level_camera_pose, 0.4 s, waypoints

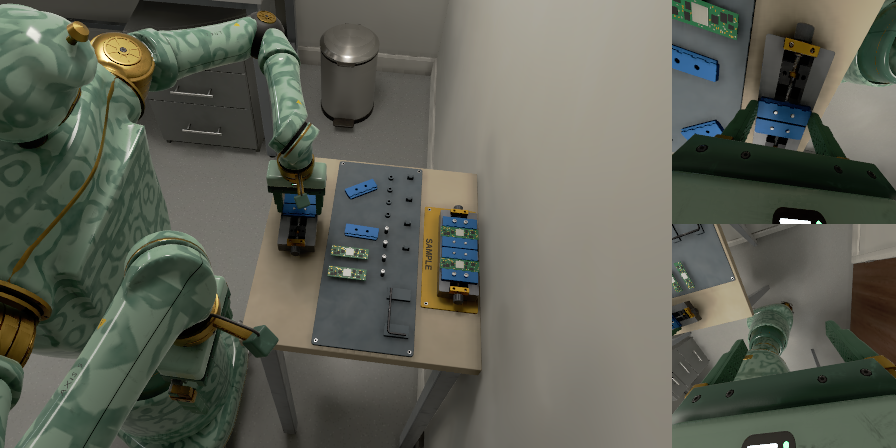R -148 649 228, 0 100 0, -13 0 -99, 110. L -66 911 644, 0 100 0, -100 0 6, 69. Base. Camera 1804, 1 83 55, 100 -1 0
R463662307500600500487500401110 L483728411500600500400500506069 B500500500

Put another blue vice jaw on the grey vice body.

L483728411500600499400500506084
